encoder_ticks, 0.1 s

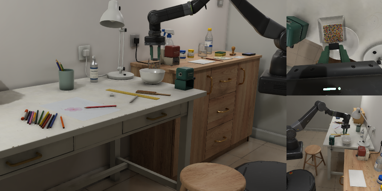R joints -19 63 43 -1 77 96, 730 163 904, -4 -3 -100, 97 24 -4, 27. Torso joints 454. Camera -15 1974 1185, 40 -88 -25, -91 -42 3
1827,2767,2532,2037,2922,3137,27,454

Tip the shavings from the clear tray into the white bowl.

1846,2791,2491,1934,2965,3138,0,454
